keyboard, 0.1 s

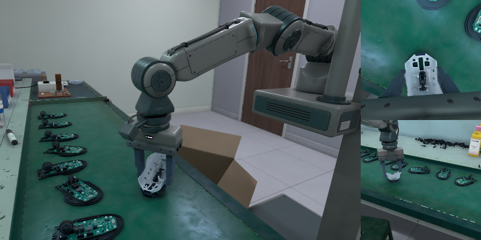R -46 273 470, 2 100 9, -94 -2 33, 60. Camera 314, 1 29 96, 100 -4 0

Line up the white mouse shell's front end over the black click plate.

> d1 f3 w1 x4
